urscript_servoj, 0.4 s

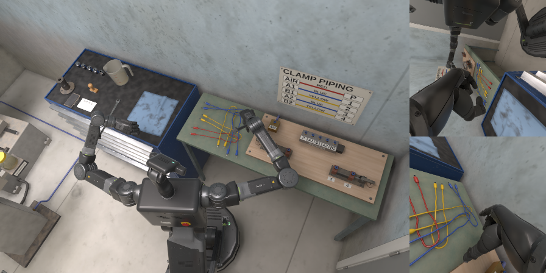R joints 81 77 -66 110 80 -54 13, 516 -330 107, 17 7 -98, 91 36 18, 72, tips 15 -12 123, 16 106 124, 6 43 74, -10 40 66, -21 39 60. L joints 73 67 -33 103 128 -91 -94, 422 265 217, 51 -35 -79, 57 82 0, 11, tips 17 -28 107, 18 -66 107, 6 -44 75, -10 -40 66, -21 -39 60. Torso joints 232. Base. Camera -347 -411 1594, 45 18 -87, 7 -98 -16
servoj([1.4150, 1.3368, -1.1497, 1.9163, 1.4011, -0.9398, 0.2350]) # right
rq_move(65) # right
set_thumb([0.015, -0.012, 0.123]) # right
set_index([0.016, 0.106, 0.124]) # right
set_middle([0.006, 0.043, 0.074]) # right
set_ring([-0.010, 0.040, 0.066]) # right
set_little([-0.021, 0.039, 0.060]) # right
servoj([1.2685, 1.1673, -0.5794, 1.7903, 2.2308, -1.5849, -1.6354]) # left
rq_move(225) # left
set_thumb([0.017, -0.028, 0.107]) # left
set_index([0.018, -0.066, 0.107]) # left
set_middle([0.006, -0.044, 0.075]) # left
set_ring([-0.010, -0.040, 0.066]) # left
set_little([-0.021, -0.039, 0.060]) # left
set_torso([0.232])
set_base([0.000, 0.000, 0.0000])

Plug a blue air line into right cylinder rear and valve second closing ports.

servoj([1.4621, 1.2227, -1.1973, 1.8112, 1.7488, -1.1653, -0.1195]) # right
rq_move(66) # right
set_ring([-0.010, 0.040, 0.067]) # right
set_little([-0.021, 0.039, 0.059]) # right
servoj([1.2612, 1.1682, -0.5808, 1.7903, 2.2297, -1.5814, -1.6410]) # left
rq_move(224) # left
set_thumb([0.017, -0.028, 0.106]) # left
set_middle([0.006, -0.043, 0.074]) # left
set_torso([0.234])
